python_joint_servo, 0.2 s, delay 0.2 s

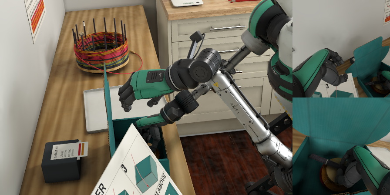R joints 49 12 -58 97 -6 -82 88, 580 41 47, 32 27 -91, 89 -41 19, 8, tips 17 26 106, 19 54 109, 7 43 68, -10 42 60, -22 40 54. L joints 62 48 -11 104 71 -82 25, 573 242 352, 21 -43 -88, -94 15 -29, 34, tips 15 -22 124, 21 -70 125, 4 -71 125, -12 -71 122, -27 -74 109. Torso joints 205. Base. Camera 607 1091 856, -5 -86 -51, -99 9 -6
right.servo_j([0.855, 0.208, -1.007, 1.699, -0.102, -1.427, 1.542])
right.gripper.move(0.008)
right.move_thumb(0.017, 0.026, 0.106)
right.move_index(0.019, 0.054, 0.109)
right.move_middle(0.007, 0.043, 0.068)
right.move_ring(-0.010, 0.042, 0.060)
right.move_little(-0.022, 0.040, 0.054)
left.servo_j([1.091, 0.841, -0.194, 1.819, 1.240, -1.432, 0.435])
left.gripper.move(0.034)
left.move_thumb(0.015, -0.022, 0.124)
left.move_index(0.021, -0.070, 0.125)
left.move_middle(0.004, -0.071, 0.125)
left.move_ring(-0.012, -0.071, 0.122)
left.move_little(-0.027, -0.074, 0.109)
torso.move(0.205)
base.move(0.000, 0.000, 0.000)

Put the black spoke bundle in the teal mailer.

right.servo_j([0.910, 0.221, -0.972, 1.811, -0.032, -1.544, 1.485])
right.gripper.move(0.013)
right.move_thumb(0.017, 0.023, 0.106)
right.move_index(0.019, 0.058, 0.109)
right.move_middle(0.007, 0.044, 0.067)
right.move_little(-0.022, 0.041, 0.054)
left.servo_j([1.335, 0.641, -0.482, 1.731, 0.929, -1.467, 0.619])
left.gripper.move(0.026)
left.move_thumb(0.015, -0.024, 0.124)
left.move_index(0.021, -0.068, 0.125)
left.move_middle(0.004, -0.068, 0.125)
left.move_ring(-0.012, -0.069, 0.122)
left.move_little(-0.027, -0.071, 0.109)
